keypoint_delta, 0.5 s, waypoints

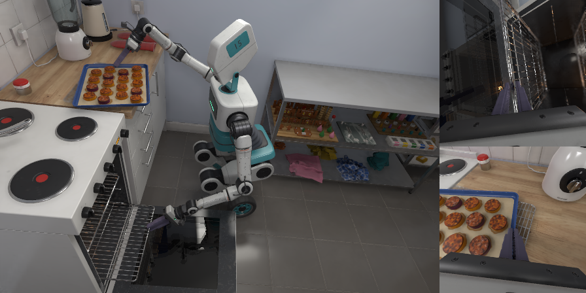R -490 718 1402, -61 76 -24, -21 14 97, 3. L -240 1356 807, -84 51 -22, -52 -85 2, 17. Base. Camera 1669, 7 67 74, 99 -10 0

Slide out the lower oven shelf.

R501499499498501506500499497 L582499497509514499491486500 B500500500
